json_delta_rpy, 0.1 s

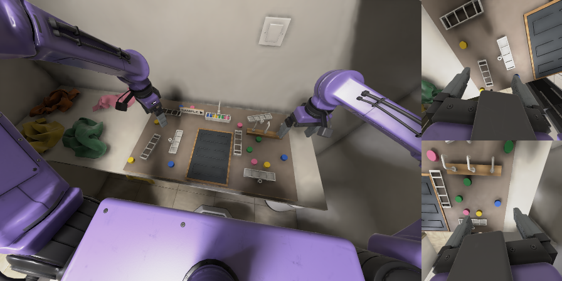R 460 -260 185, 0 0 -100, 20 -98 0, 94. L 460 290 185, 0 0 -100, -56 -83 0, 94. Base. Head 9 59. Camera 117 10 629, 51 8 -86, 15 -99 0

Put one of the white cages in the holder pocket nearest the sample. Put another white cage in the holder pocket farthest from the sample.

{"right": {"position": {"x": 9.5, "y": 2.3, "z": 5.1}, "rotation": {"roll": 0.0, "pitch": 0.0, "yaw": -4.0}, "grip": 0.57}, "left": {"position": {"x": 0.8, "y": -7.1, "z": 0.1}, "rotation": {"roll": 0.0, "pitch": 0.0, "yaw": 4.5}, "grip": 0.57}}
